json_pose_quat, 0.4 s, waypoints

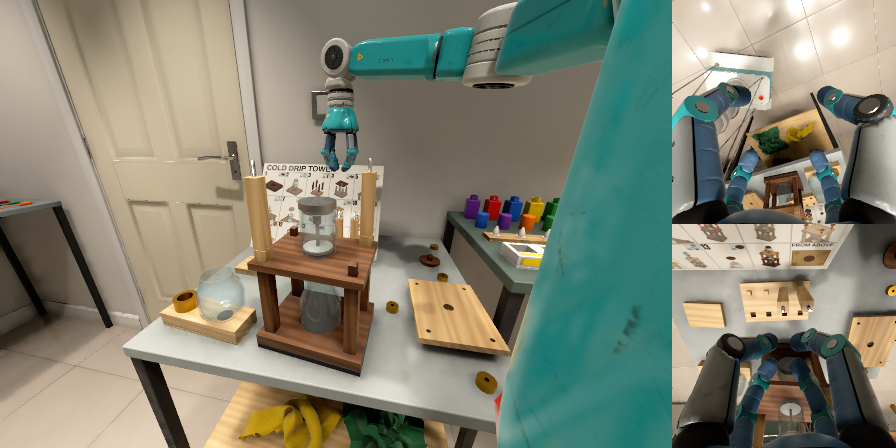R 492 -510 281, 0 0 -100, -95 31 0, 20, tips 0 -16 123, 17 0 123, 0 17 123, -17 0 123. L 307 320 378, 1 0 -100, 63 77 0, 77, tips 0 45 123, 45 0 123, 0 -46 123, -46 0 123. Base. Head -50 20. Camera 137 -71 335, 61 -72 -34, -77 -64 0
{"right": {"position": [0.492, -0.510, 0.281], "rotation": [0.002, -0.586, 0.810, 0.000], "gripper": 0.020, "thumb": [0.000, -0.016, 0.123], "index": [0.017, 0.000, 0.123], "middle": [0.000, 0.017, 0.123], "ring": [-0.017, 0.000, 0.123]}, "left": {"position": [0.307, 0.320, 0.378], "rotation": [0.003, 0.336, 0.942, 0.000], "gripper": 0.077, "thumb": [0.000, 0.045, 0.123], "index": [0.045, 0.000, 0.123], "middle": [0.000, -0.046, 0.123], "ring": [-0.046, 0.000, 0.123]}, "base": [0.000, 0.000, 0.000], "head": [-0.871, 0.348]}

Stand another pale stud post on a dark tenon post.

{"right": {"position": [0.494, -0.510, 0.162], "rotation": [0.003, -0.594, 0.805, -0.002], "gripper": 0.019}, "left": {"gripper": 0.078}}
